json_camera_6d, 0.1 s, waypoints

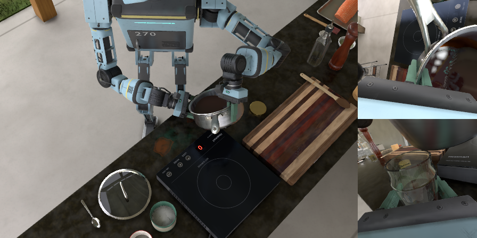R 104 -42 1633, 96 26 10, -17 84 -51, 77. L 201 -5 1381, 3 93 36, -56 -28 78, 7. Camera 1421, 0 -52 -85
{"right": {"position": [0.104, -0.042, 1.633], "rotation": [0.214, -0.477, -0.853, -0.170, 0.841, -0.513], "gripper": 0.077}, "left": {"position": [0.201, -0.005, 1.381], "rotation": [-0.825, 0.223, -0.519, -0.564, -0.279, 0.777], "gripper": 0.007}}

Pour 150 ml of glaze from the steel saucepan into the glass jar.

{"right": {"position": [0.103, -0.043, 1.634], "rotation": [0.216, -0.481, -0.850, -0.155, 0.842, -0.517], "gripper": 0.067}, "left": {"position": [0.219, 0.026, 1.387], "rotation": [-0.799, 0.241, -0.551, -0.600, -0.374, 0.707], "gripper": 0.000}}
